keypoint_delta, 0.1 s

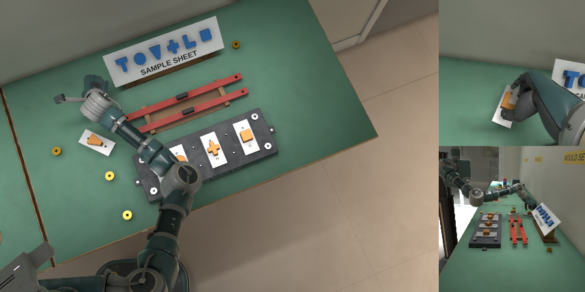R -429 1433 575, -35 94 1, 0 0 100, 37, tips 15 10 125, 15 81 125, 6 43 74, -10 40 66, -22 39 59. Base. Camera 1485, 0 96 27, 100 0 0

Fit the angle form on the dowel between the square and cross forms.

R499514500501501506500501496t500503500i500495500m500501500r500500500l500500499 B500500500
